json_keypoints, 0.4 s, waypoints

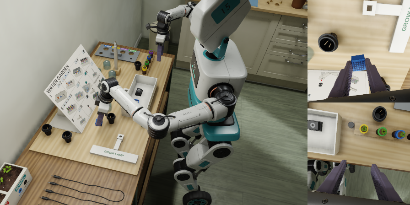R 290 -322 190, 0 0 -100, -25 -97 0, 60. L 617 134 101, 27 -1 -96, 4 100 0, 31. Base. Camera 425 1026 1148, -6 -70 -71, -100 3 6
{"right": {"points": [290.8, -321.7, 310.0, 300.4, -282.9, 190.0, 280.5, -360.7, 190.1]}, "left": {"points": [584.6, 135.9, 216.7, 617.7, 160.0, 101.0, 615.4, 109.0, 101.0]}, "base": [0.0, 0.0, 0.000]}

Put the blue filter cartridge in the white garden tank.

{"left": {"points": [486.7, 22.0, 270.5, 520.3, 39.0, 154.3, 513.3, -5.8, 154.6]}}
